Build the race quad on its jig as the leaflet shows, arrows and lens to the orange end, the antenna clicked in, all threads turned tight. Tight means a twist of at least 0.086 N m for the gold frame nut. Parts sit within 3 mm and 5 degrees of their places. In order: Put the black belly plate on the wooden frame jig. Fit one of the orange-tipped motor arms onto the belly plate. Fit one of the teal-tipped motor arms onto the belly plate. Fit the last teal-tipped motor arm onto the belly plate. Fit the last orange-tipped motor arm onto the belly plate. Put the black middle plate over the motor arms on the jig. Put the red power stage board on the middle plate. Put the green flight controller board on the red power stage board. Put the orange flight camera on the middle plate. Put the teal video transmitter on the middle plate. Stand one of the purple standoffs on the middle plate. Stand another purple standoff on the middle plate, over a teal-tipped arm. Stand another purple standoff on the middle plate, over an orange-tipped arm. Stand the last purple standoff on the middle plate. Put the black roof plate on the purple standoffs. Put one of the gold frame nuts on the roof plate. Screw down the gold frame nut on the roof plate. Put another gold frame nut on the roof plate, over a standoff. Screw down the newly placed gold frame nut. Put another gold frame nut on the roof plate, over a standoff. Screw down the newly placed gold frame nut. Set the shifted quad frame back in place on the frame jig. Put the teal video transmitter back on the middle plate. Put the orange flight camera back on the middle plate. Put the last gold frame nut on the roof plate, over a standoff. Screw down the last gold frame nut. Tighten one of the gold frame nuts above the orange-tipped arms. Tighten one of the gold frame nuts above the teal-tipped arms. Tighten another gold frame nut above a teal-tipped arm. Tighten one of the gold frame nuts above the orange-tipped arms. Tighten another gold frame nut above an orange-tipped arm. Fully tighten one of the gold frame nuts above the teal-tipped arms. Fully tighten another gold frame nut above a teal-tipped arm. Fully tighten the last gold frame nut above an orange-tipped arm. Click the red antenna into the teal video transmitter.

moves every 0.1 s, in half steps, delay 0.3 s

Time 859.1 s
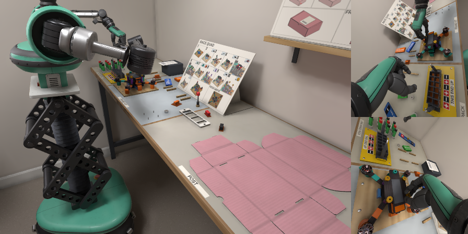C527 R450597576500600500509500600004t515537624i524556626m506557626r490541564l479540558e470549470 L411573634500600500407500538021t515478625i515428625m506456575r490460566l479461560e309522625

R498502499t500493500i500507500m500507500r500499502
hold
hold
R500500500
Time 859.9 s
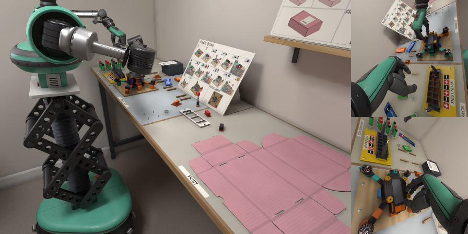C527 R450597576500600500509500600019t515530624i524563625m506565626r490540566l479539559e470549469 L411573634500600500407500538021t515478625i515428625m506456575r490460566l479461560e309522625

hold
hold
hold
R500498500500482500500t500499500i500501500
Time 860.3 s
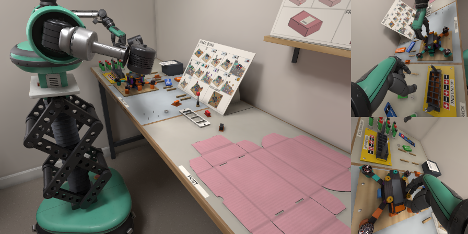C527 R450596576500600500509500600020t515530624i524564625m506565626r490540566l479539559e470549470 L411573634500600500407500538021t515478625i515428625m506456575r490460566l479461560e309522625

R500498500500460500500
R503498499500436500500
R501500498500418500500
R500500500500410500500
R500500500500412500500
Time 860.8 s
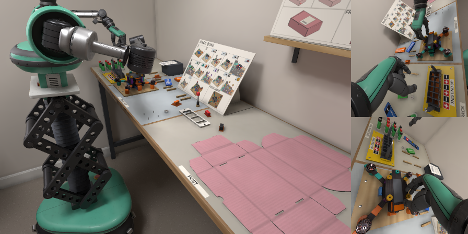C527 R450596576500600500495500600021t515529624i524565625m506565626r490540566l479539559e470548469 L411573634500600500407500538021t515478625i515428625m506456575r490460566l479461560e309522625

R500498500500428500500
R500498500500446500500
R500500500500470500500
R498504499
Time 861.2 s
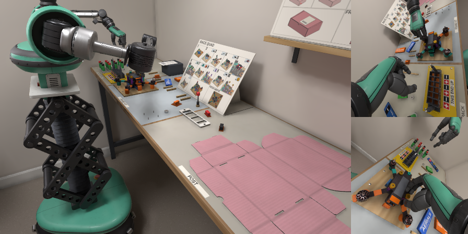C527 R450596576501600500438501578021t515529624i524565625m506565626r490540566l479539559e470549476 L411573634500600500407500538021t515478625i515428625m506456575r490460566l479461560e309522625

hold
hold
hold
hold
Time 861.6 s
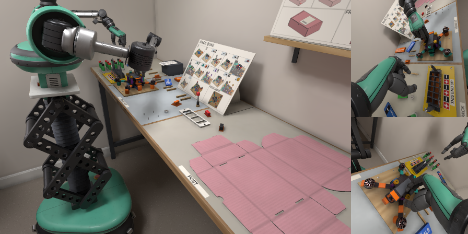C527 R450597576500600500420500560021t515529624i524565625m506565626r490540566l479539559e468549481 L411573634500600500407500538021t515478625i515428625m506456575r490460566l479461560e309522625

hold
hold
hold
R502502501t500505500i500495500m500495499
R503502504
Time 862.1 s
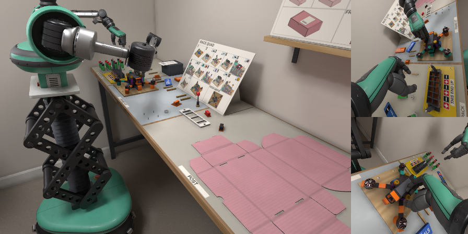C527 R450597576500600500420500561021t515529624i524565625m506565626r490540566l479539559e468549481 L411573634500600500407500538021t515478625i515428625m506456575r490460566l479461560e309522625

Rt500505500i500495500
Rt501510497i499495498m500496498r500501499
Rt500502500i500497500m500499501r500501500
Rt501510497i499494499m500496499r500500499l500501499
Rt502521492i498490497m500491496r500500497l501501498
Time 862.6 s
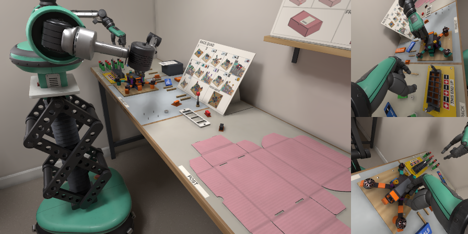C527 R450596576500600500420500561013t515533625i524561626m506560625r490540566l479539559e468549481 L410573634500600500407500538021t515478625i515428625m506456575r490460566l479461560e309522625

Rt503527489i497487495m500488494l501500497
Rt501517493i499493497m500492496r500500497l501500497
R498500499500504500500t500510496i500497498m500496498r500500497
R498500499500530500500t499507497i500498499m500498499r500500497l500500498
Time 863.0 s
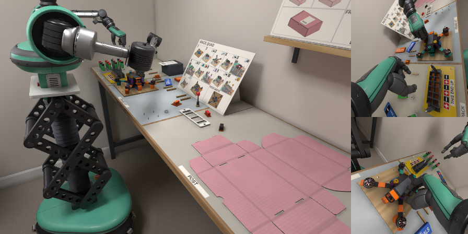C527 R451597576500600500421500561003t516539623i523555624m506557624r490540564l479539558e468549481 L411573634500600500407500538021t515478625i515428625m506456575r490460566l479461560e309522625

R497500501500554500500t499505499i499499500m500498500r500500497l500500498
R497500501502542501500t500504499i499500500m500499500r500500497l500500498
Rr500501498l500501498
Rt502504499m500499499l500501499
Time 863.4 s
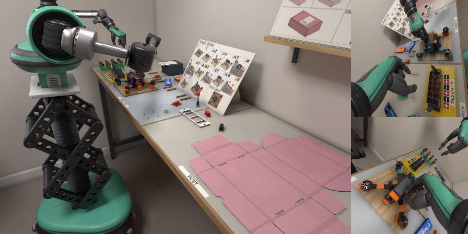C527 R451597576501600500430501572005t515537623i524557624m506558624r490540561l479539555e469550479 L411573634500600500407500538021t515478625i515428625m506456575r490460566l479461560e309522625

Rt502503499i500500501r499502500l500501501
R497500501500506500500r499501502
R498500499500532500500t503507498i500499500
R500500500500552500500t503506498r500500501
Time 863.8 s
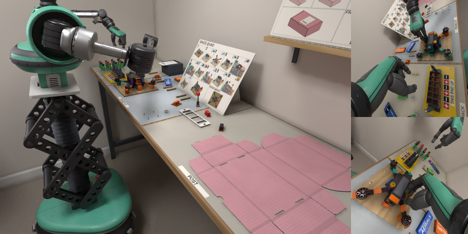C527 R450597576500600501440500580008t514534624i523557625m506558625r490541558l479540553e469550475 L411573634500600500407500538021t515478625i515428625m506456575r490460566l479461560e309522625

R499500502500540500500t500504499m500499500e507488483
R499498502500516500500t499504499i500498499m500499500
Rt499506499m500498500r500500498l500500499
Rt500504499i500500499m500499500
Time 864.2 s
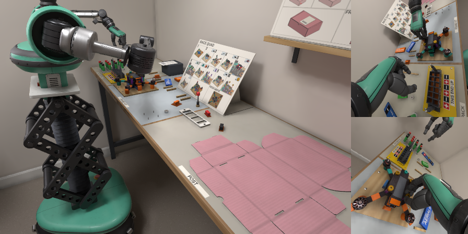C527 R450597576500600500461500592005t517537623i523557625m506558624r490542560l479541554e470549472 L411573634500600500407500538021t515478625i515428625m506456575r490460566l479461560e309522625

R500500500500506500500t500506498i500499500m500498499r500500499
R500500500500532500500t501513496i499496499m500495498
R500500500500554500500t501520493i498493498m499491496r500501499
R500500500500540500500t501520492l500501499
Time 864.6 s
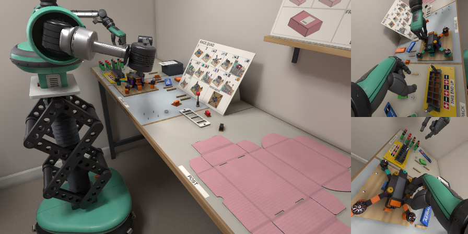C527 R450597577500600500465500594007t516535624i524557624m506558625r490542559l478541553e471548471 L411573634500600500407500538021t515478625i515428625m506456575r490460566l479461560e309522625

R501500503500516500500t502519493r500501498
Rt503520492i499493497m500490495l500501499
Rt503521492l500500499
R499500502500504500500t503520492
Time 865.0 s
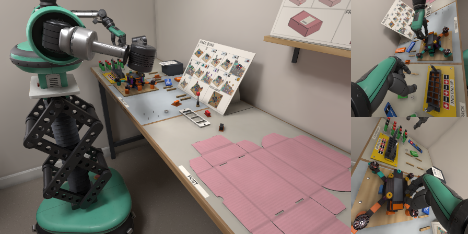C527 R450597576500600500491500600006t515536624i523556625m506558625r490542558l478541552e471548470 L410573634500600500407500538021t515478625i515428625m506456575r490460566l479461560e309522625

R499502502500534500500m500492496r500501499
R499502502500560500500t502519493i499494498
R499500502500548500500t502518493i499494498
Rt501515494i499495498
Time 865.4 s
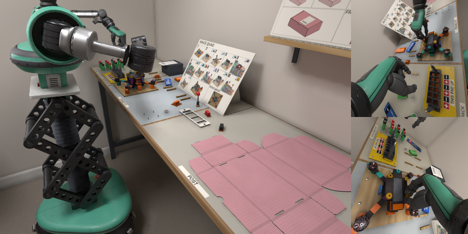C527 R450597576500600500496500600006t516536624i523556624m506558625r490543557l478542551e471548470 L411573634500600500407500538021t515478625i515428625m506456575r490460566l479461560e309522625

hold
Rt503514495i499496499m499494498
Rt502510496i499498499m500495498
Rt501504499i500499500m500499500
